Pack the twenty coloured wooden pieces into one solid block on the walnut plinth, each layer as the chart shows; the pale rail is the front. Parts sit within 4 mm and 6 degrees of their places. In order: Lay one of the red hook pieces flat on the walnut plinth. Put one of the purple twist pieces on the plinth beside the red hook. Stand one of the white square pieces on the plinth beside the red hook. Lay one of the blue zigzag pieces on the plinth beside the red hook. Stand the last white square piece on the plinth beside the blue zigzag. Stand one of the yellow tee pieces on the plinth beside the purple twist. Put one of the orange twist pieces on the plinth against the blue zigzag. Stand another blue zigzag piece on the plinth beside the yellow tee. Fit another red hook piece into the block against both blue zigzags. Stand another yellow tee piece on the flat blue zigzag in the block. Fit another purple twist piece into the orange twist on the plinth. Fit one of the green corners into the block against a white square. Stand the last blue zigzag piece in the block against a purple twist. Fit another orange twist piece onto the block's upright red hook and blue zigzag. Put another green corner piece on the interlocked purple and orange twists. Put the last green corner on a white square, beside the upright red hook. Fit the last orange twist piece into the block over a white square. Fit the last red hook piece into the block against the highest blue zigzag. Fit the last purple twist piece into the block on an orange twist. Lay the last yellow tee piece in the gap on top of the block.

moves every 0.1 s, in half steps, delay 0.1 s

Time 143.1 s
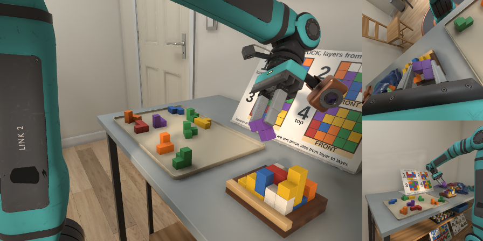C520 R541545362455572447465541584043

R558476392551476548500
R543486419538482534500
R526496449526488520500
R512508476512494510500
R503516491
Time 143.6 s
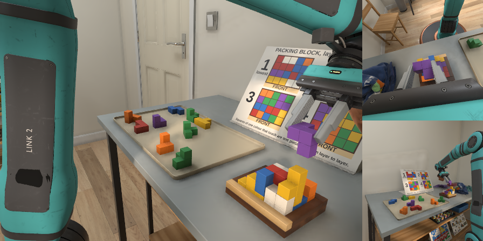C520 R551542343441571462447501585043

hold
R498506498
hold
hold
R498498500
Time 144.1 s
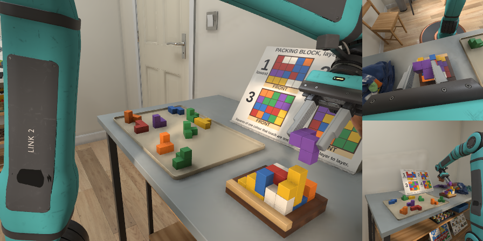C520 R552545342440571462446500584043

hold
R494498503
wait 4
R498500500
R500504500
R500508500
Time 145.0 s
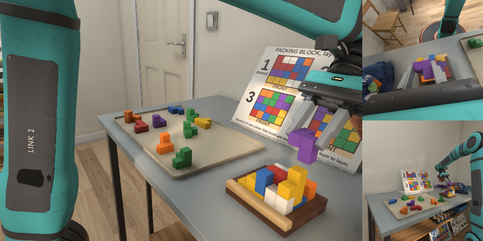C520 R551545343440571462446500584043

R500512500
R500512500
R498512500
R498512498
R496512499
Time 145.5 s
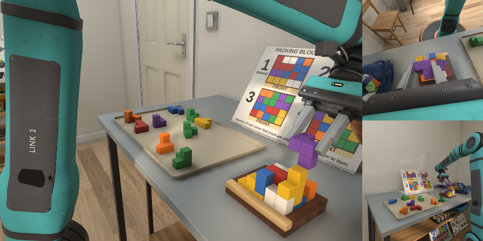C520 R552547343440571462446500584043

R498512498
R498512500
R498512500
R498512500
R498512500
